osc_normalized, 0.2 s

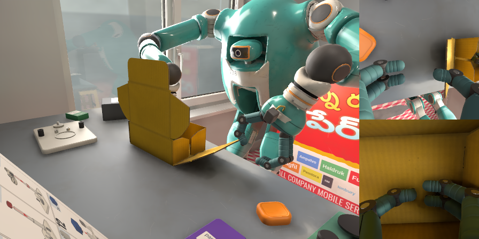R 513 -61 0, 17 0 -99, 3 -100 1, 9, tips 0 -12 127, 12 13 130, -12 14 126. L 530 283 94, 21 -46 -86, -7 -89 46, 40, tips 0 29 129, 12 -29 130, -12 -28 130. Base. Camera 982 539 344, -64 -70 -32, -74 68 0

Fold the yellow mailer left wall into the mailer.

[0.000, 0.000, 0.000, 0.000, 0.000, 0.000, 0.82, 0.000, 0.000, 0.000, 0.000, 0.000, 0.000, 0.000, 0.000, 0.000, -0.004, -0.001, -0.195, 0.001, 0.002, 0.132, 0.25, 0.000, 0.013, 0.000, 0.000, -0.013, 0.000, 0.000, -0.013, 0.000, 0.000, 0.000, 0.000]
